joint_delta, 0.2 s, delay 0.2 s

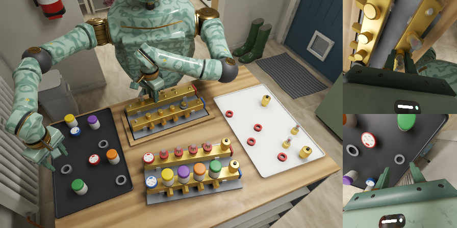R joints 119 37 -108 54 -111 110 -81, 649 -360 84, -1 0 -100, 87 -49 0, 52. L joints 99 7 -75 109 140 -134 -86, 391 -24 73, 0 1 -100, -83 -55 0, 24. Torso joints 216. Base. Camera 1056 15 767, -63 3 -78, 10 99 -4

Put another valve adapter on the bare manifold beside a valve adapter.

R500500500500500500500500 L486495513499507474278476 B500500500
